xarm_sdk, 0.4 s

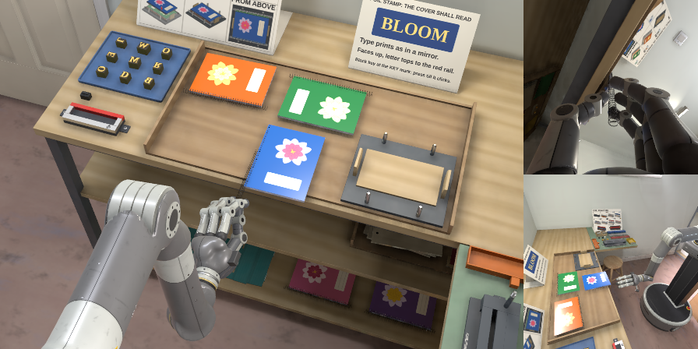R 739 -6 20, 100 2 0, -1 49 87, 8, tips 0 -14 175, 30 7 176, 0 17 179, -30 6 176. Base. Camera -32 -344 1303, 56 19 -81, 32 -95 -1
arm.set_servo_cartesian([738.8, -6.3, 20.1, 89.8, 29.3, 90.8])
arm.set_gripper_position(42)
arm.move_thumb(0.0, -14.3, 175.4)
arm.move_index(30.3, 6.8, 176.4)
arm.move_middle(0.0, 16.6, 178.6)
arm.move_ring(-30.3, 6.3, 176.3)
base.move(0.0, 0.0, 0.0)

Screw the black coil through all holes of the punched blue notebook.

arm.set_servo_cartesian([739.5, -6.9, 19.6, 89.7, -20.5, 91.3])
arm.set_gripper_position(0)
arm.move_thumb(0.0, -7.2, 172.4)
arm.move_index(30.3, 6.0, 176.0)
arm.move_middle(0.0, 7.2, 175.7)
arm.move_ring(-30.3, 6.0, 176.2)
base.move(-0.1, 0.0, 0.0)
